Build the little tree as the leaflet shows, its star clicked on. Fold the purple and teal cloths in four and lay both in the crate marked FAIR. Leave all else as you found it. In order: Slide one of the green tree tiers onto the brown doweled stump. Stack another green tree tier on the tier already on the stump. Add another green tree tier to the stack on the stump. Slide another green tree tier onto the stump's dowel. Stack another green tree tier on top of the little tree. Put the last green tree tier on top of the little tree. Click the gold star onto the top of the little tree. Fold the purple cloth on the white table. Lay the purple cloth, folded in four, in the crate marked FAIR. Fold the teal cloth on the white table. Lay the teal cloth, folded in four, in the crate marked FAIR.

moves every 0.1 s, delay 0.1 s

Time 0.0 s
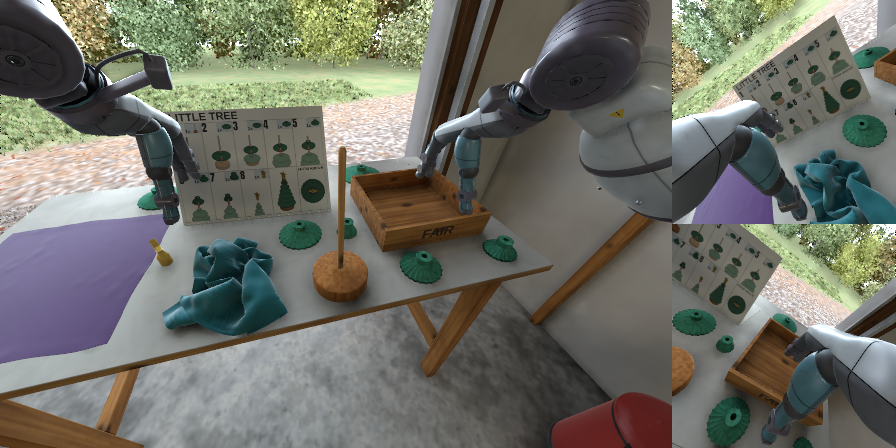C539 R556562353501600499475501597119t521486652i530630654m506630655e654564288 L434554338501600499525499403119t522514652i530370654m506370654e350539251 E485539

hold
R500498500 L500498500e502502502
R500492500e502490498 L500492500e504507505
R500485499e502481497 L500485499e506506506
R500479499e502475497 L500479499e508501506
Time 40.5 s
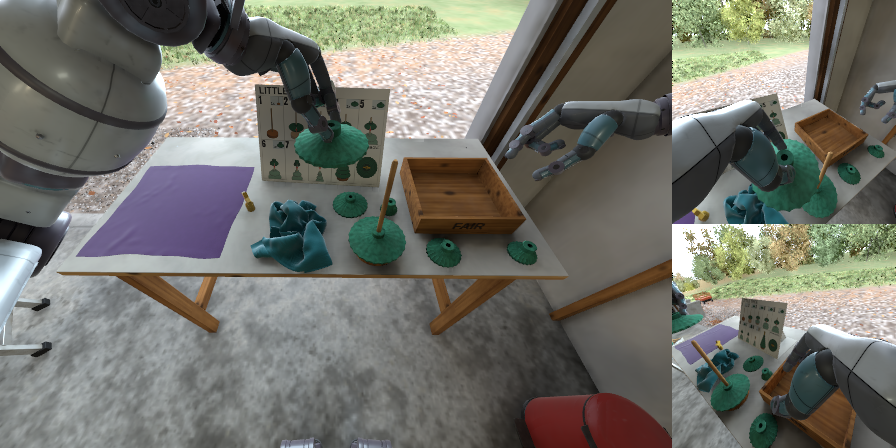C552 R602576349439576478467500594031t521523653i522593655m509554593e674539227 L501552341548587487474500404015t522466653i523417655m509445578e375573301 E500552

L505500494t503491499
L501500499499501499500
hold
hold
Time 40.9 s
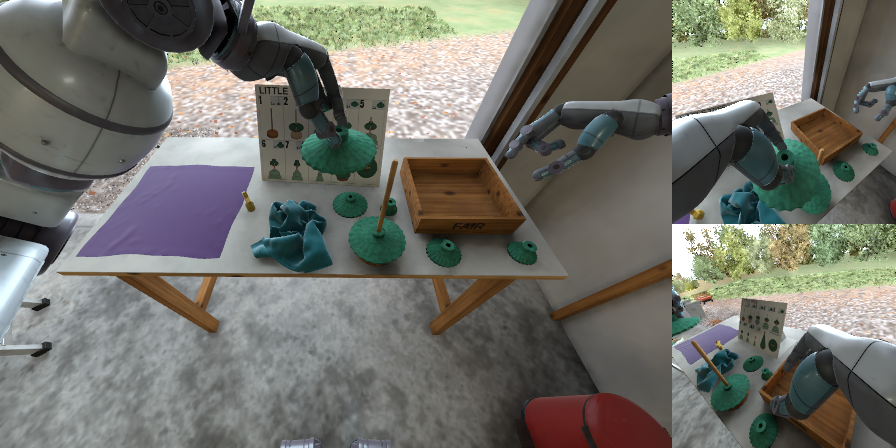C552 R602576349439576478467500594031t521523653i522593655m509554593e674539227 L502552340548586486473499404015t523466654i523417655m509445578e376573301 E500552

L507499499
L515499499e510496510
L525500499
L530500500t500492498
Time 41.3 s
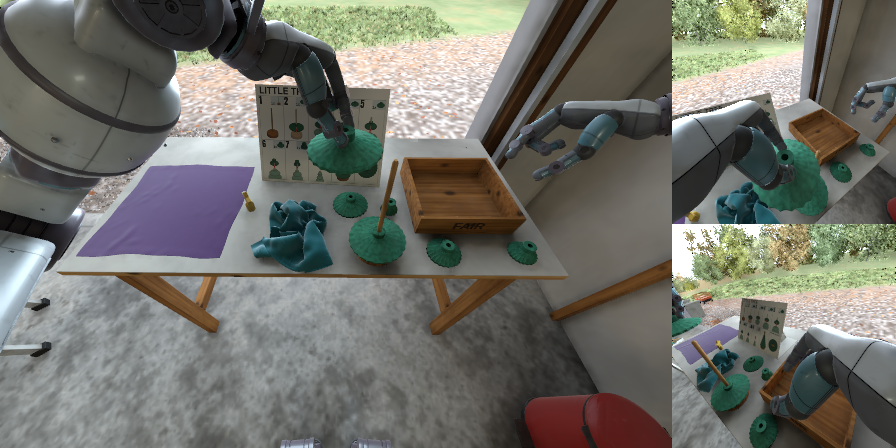C552 R602576349439576478467500594031t521523653i522593655m509554593e674539227 L509552340548586486473499404015t523466654i523417655m509445578e380572305 E500552

L534499499
L534499498
L533499498
L531500499
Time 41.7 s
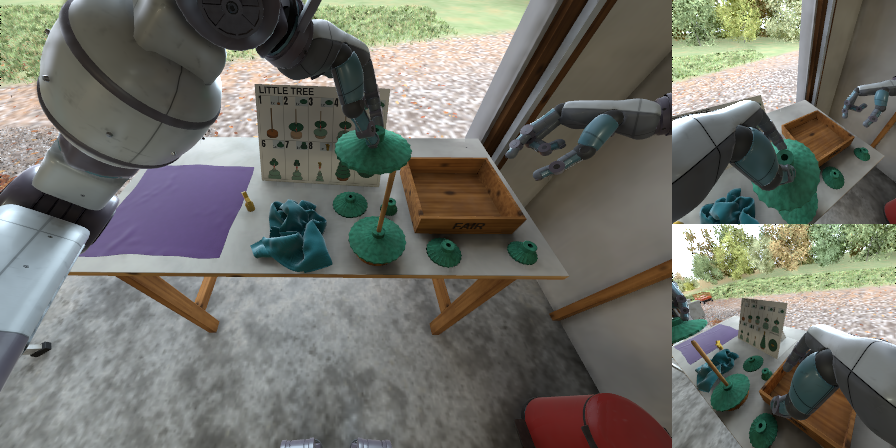C552 R602576349439576478467500594031t521523653i522593655m509554593e674539227 L522551339548586485473499404015t522466653i523417655m509445578e392571313 E500552

L524501499
L516502499
L508503499
R499500500 L502504500
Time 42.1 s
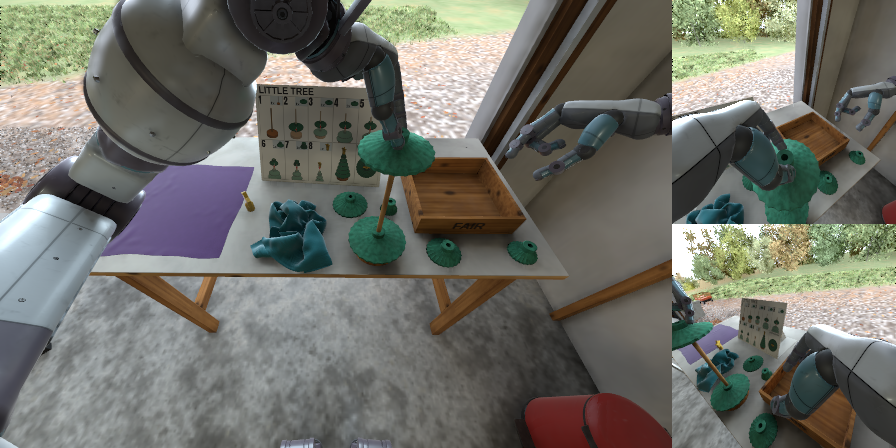C552 R602576349439576478467500594031t521523653i522593655m509554593e673539227 L528552339548586486473499404015t522466653i523417655m509445578e399572316 E500552

L500506500
L499508500
L500509500
L500510500
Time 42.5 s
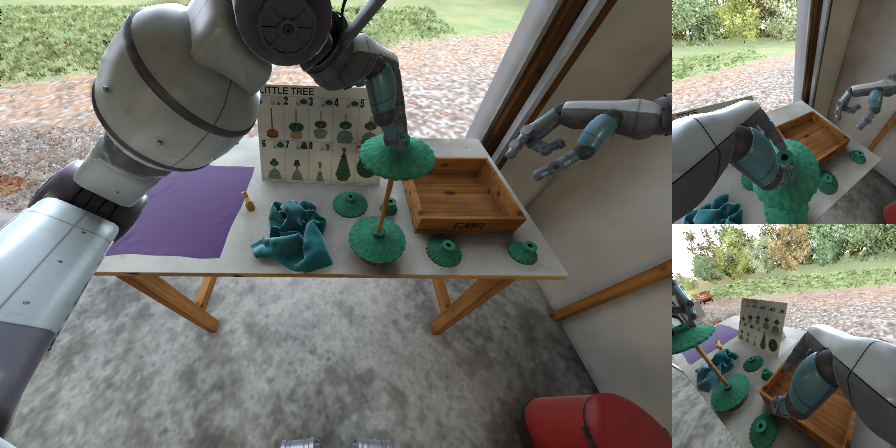C552 R602576349439576478467500594031t521523653i522593655m509554593e674539227 L528556339548586486473499404015t522466653i523417655m509445578e398574315 E500552

L500508500
L499506500
hold
L500501500
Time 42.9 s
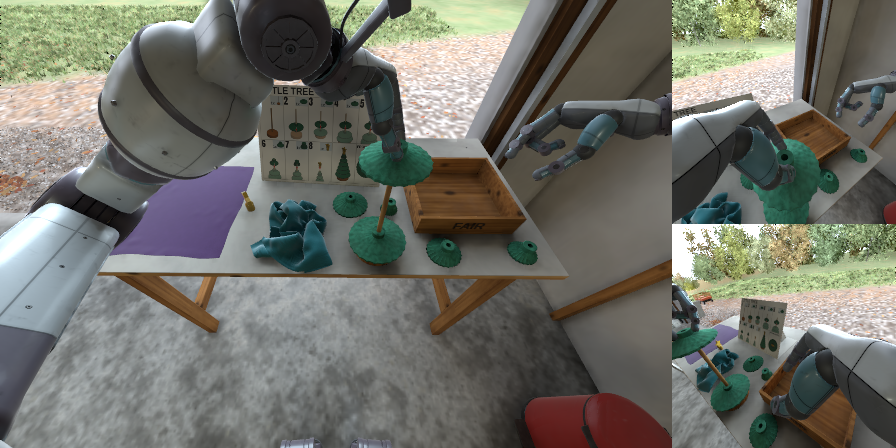C552 R602576349439576478467500594031t521523653i522593655m509554593e674539227 L528558339548586486473499404015t522466653i523417655m509445578e398576314 E500552

hold
hold
hold
L500503499
L500508499
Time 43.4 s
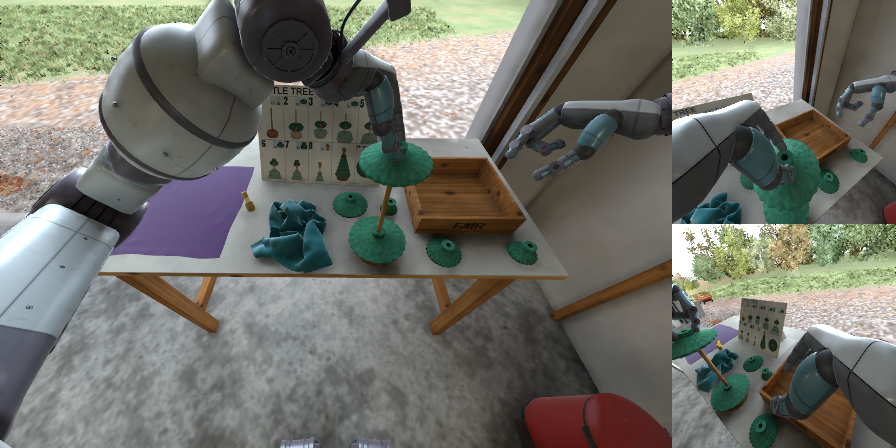C552 R602576349439576478467500594031t521523653i522593655m509554593e674539227 L528558339548586486473499404015t522466653i523417655m509445578e398576314 E500552

L500517500
L499524500e493512491
L499535500e491518487
L500541499e490523483
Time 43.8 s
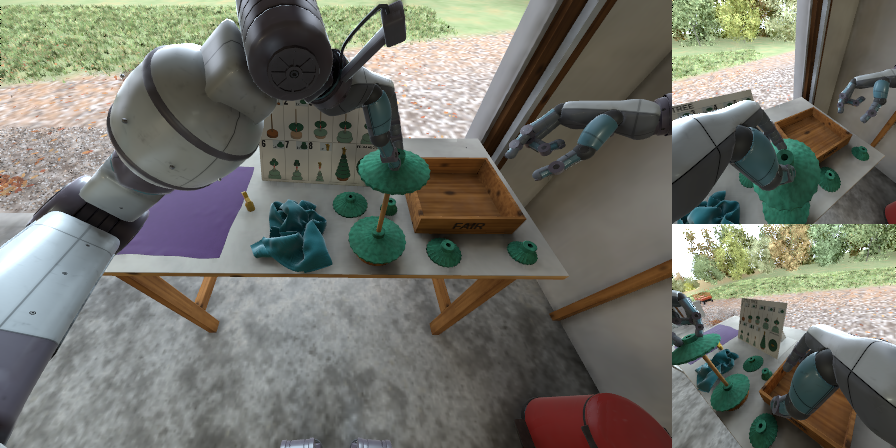C552 R601576349439576478467500594031t521523653i522593655m509554593e674539227 L528567339548586486473499404014t522466653i523417655m509445578e395581311 E500552

L500548500e491528480
L499549500e490528479
L499551499e490528478
L500550499e491526478
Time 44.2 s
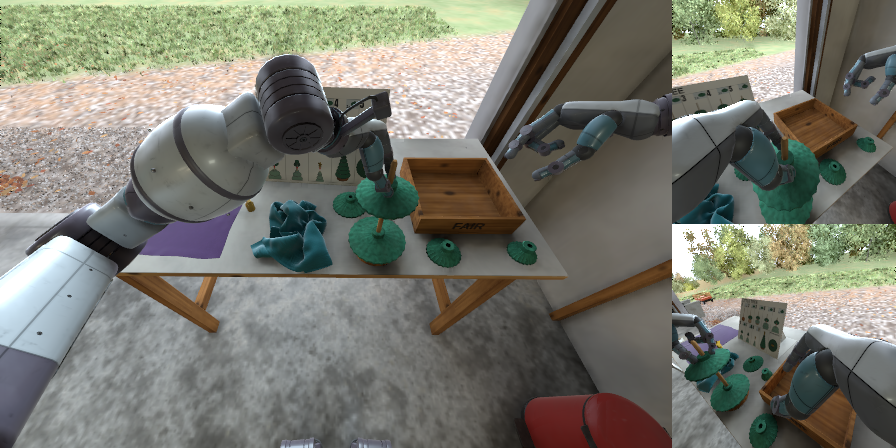C552 R602576349439576478467500594031t521523653i522593655m509554593e674539227 L528587339548586486473499404014t522466653i523417655m509445578e391592303 E500552

L500548500e492524479
L499546499e493522480
L499539499e495518483
L499530500
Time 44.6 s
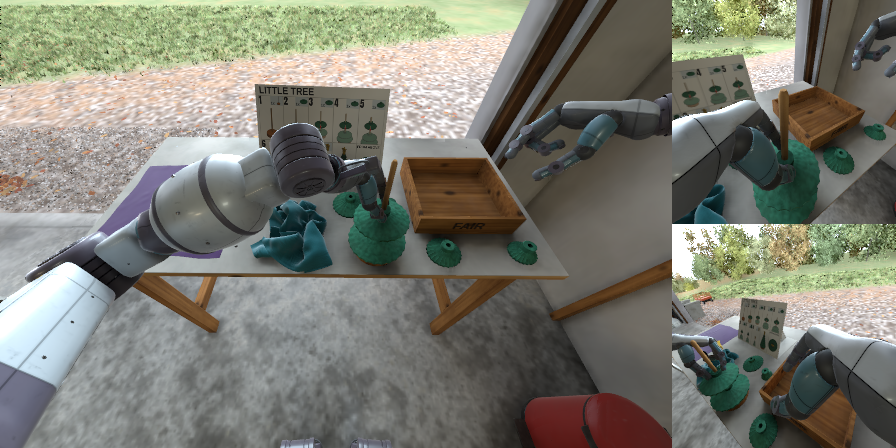C552 R602576349439576478467500594031t521523653i522593655m509554593e674539227 L528604338548586486473499404014t522466653i523417655m509445578e389601295 E500552

L500519500
L500511500t501494498i501507498
L500503500t500498500i500502500
Lt500501500i500499500
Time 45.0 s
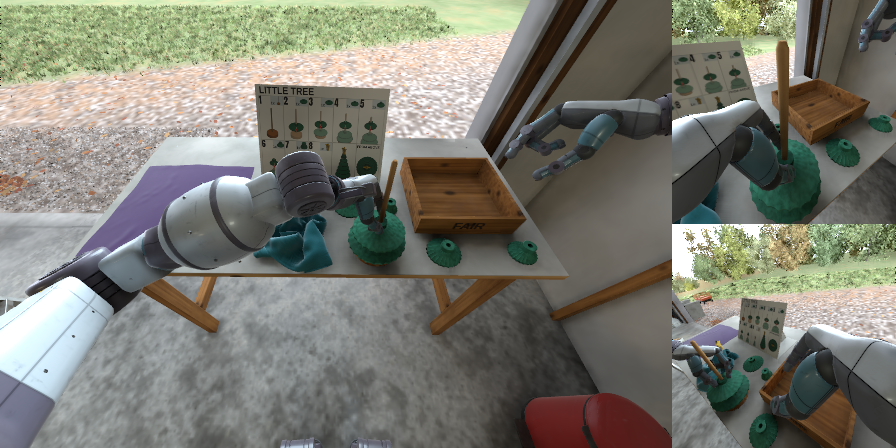C552 R602576349439576478467500594031t521523653i522593655m509554593e674539227 L528611338549586486473499404015t522466653i523417655m509445578e388603292 E500552

hold
Lt500501500i500499500
Lt500501500
L500500500t500503500i499497500
Lt500507500i499494500m500501504
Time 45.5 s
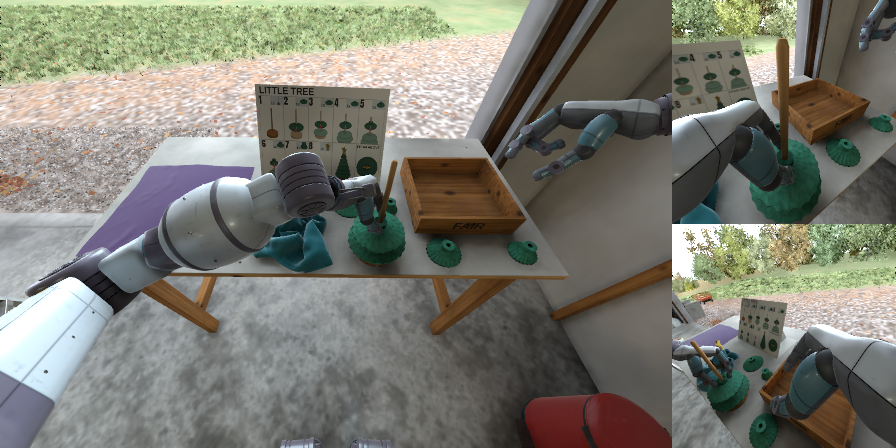C552 R602576349439576478467500594031t521523653i522593655m509554593e674539227 L528611338548586486473499404018t522468653i522415655m509445578e388603292 E500552

Lt500509500i499492500m500500507
Lm500500507
Li500498500m500500508
Lm500500507
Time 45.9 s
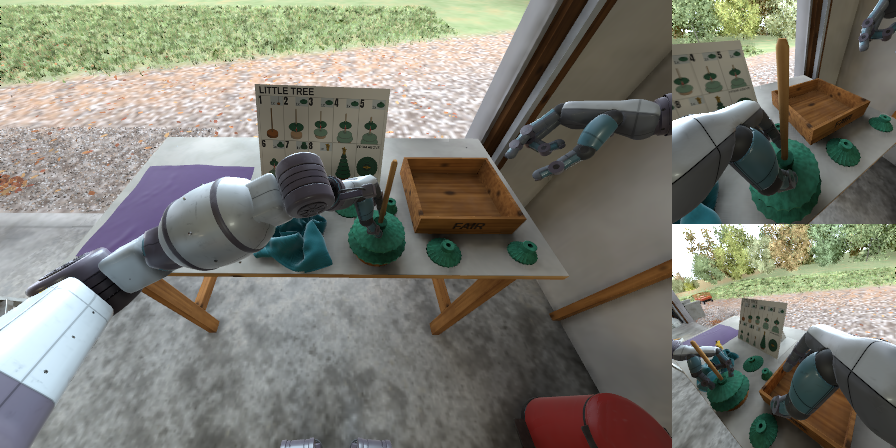C552 R602576349439576478467500594031t521523653i522593655m509554593e674539227 L528611338548586486473499404030t522476653i521407655m509445586e388603292 E500552

Lm500500505
hold
Lm500500501
Lm500500501
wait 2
R499500500501498498500 L497495501
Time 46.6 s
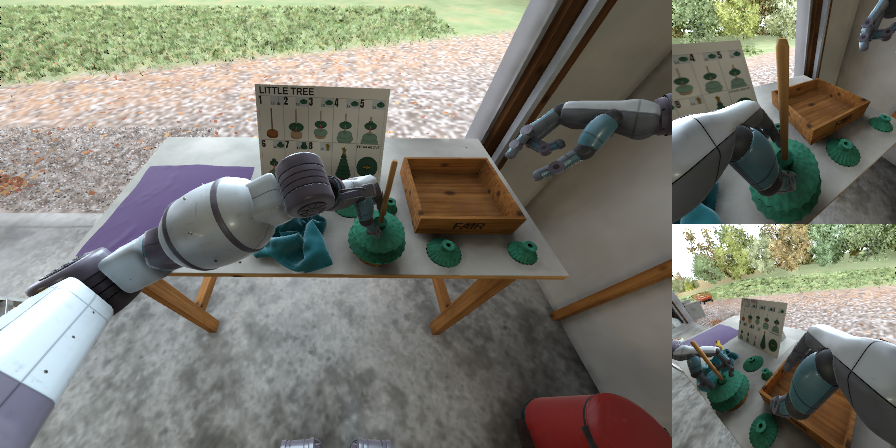C552 R602576349439576478467500594031t521523653i522593655m509554593e674539227 L528611338548586486473499404031t522477653i522406655m509445593e388603292 E500552

R498499500502496496500 L494490502
R496499500502494495500 L489484503
R496499500503493494500 L484481504
R496499501503493493500 L478477508
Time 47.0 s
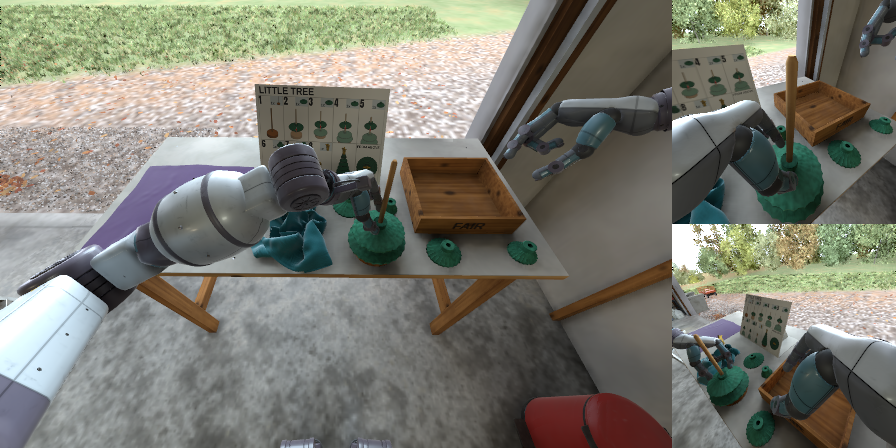C552 R601576349446581477460500592031t521523653i522593655m509554593e673539230 L524605340549586486473500404031t522477653i522406655m509445593e385600293 E500552

R495499500503493492500 L473478512
R495500500503493493500 L473484519e479480496
R497500500502495495500 L474492526
R499499501501497498500 L479501534
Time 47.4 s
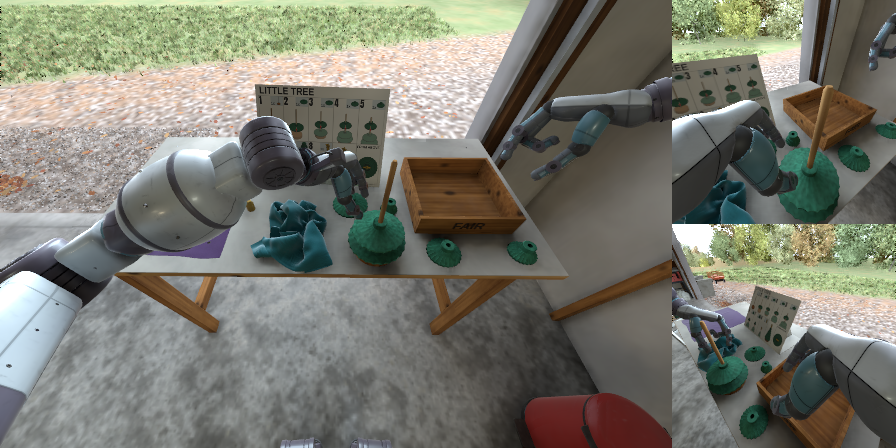C552 R600577349456586475452500588031t521523653i522593655m509554593e673540233 L513599348548586486473499404031t522477653i522407655m509445593e378593291 E500552

L484509539
L489515545
L493520548
R500500500 L495523547e511502508
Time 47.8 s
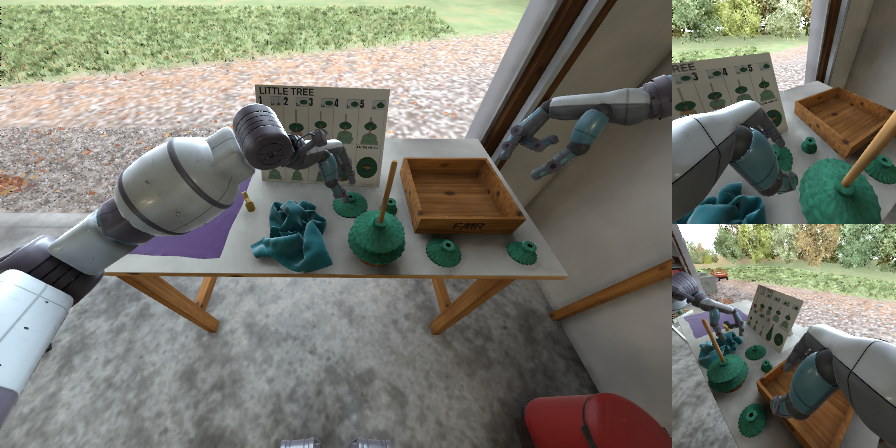C552 R600576349456586475451500587031t521523653i522593655m509554593e673541234 L508604364549586485473499404031t522477653i522407655m509445593e378593292 E500552

L496524544e511502509
L496524537
L497525529
L499525518
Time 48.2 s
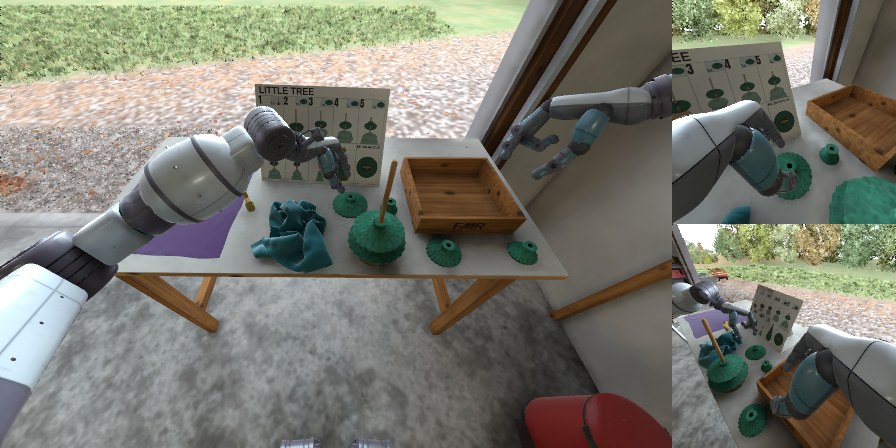C552 R599576349456586475451500587031t521523653i522593655m509554593e673540234 L507615380549586485473499404031t522477653i522407655m509445593e382594295 E500552

L499523511
L500518505
L500513501
L500508499
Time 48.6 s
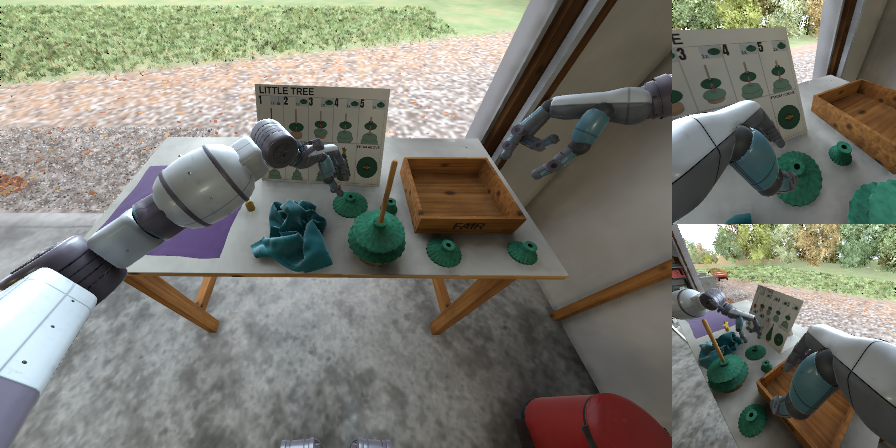C552 R599576349456586475451500587031t521523653i522593655m509554593e673540234 L507622382549586486473499404031t522477653i522407655m509445593e384597294 E500552

hold
L500500500
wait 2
L504504499
L508508497
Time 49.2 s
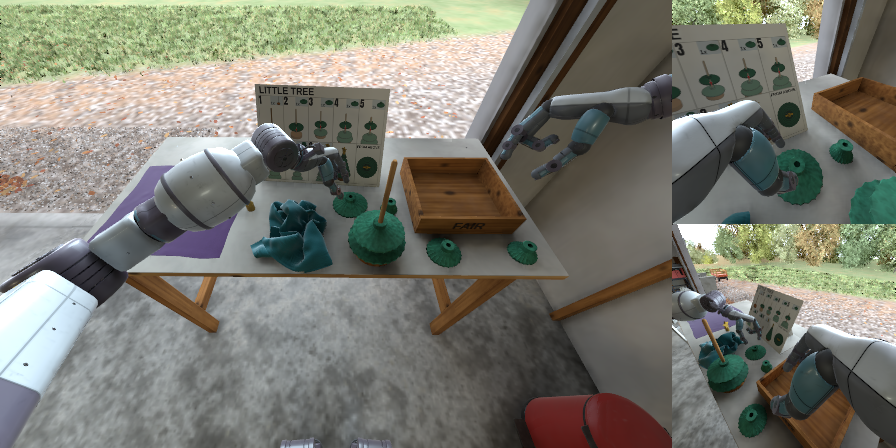C552 R600576349456586475451500587031t521523653i522593655m509554593e673540234 L507622382549586486473500404031t522477653i522407655m509445593e384598293 E500552

L511514496
L512515496
L510516497
L508514497
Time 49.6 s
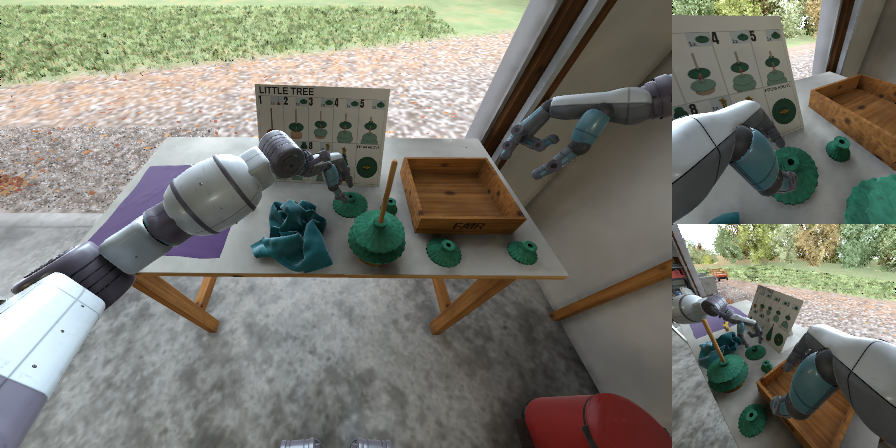C552 R600576349456586475451500587031t521523653i522593655m509554593e673540234 L511627381549586486473499404031t522477653i522407655m509445593e387601293 E500552

L505511498
L504508499
hold
hold
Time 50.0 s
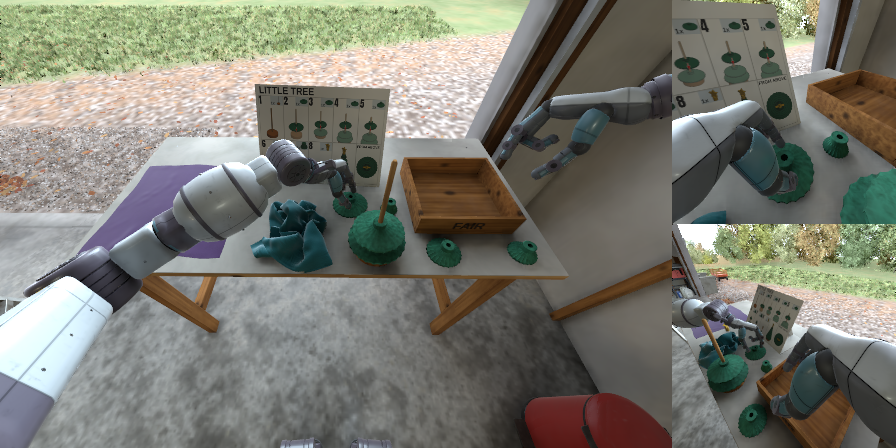C552 R599576349456586475451500587031t521523653i522593655m509554593e673540234 L513631380549586486473500404031t522477653i522407655m509445593e388603292 E500552

hold
Lt499496500i500506500
Lt500493500i501509500
Lt499490500i501511500
Lt500489500
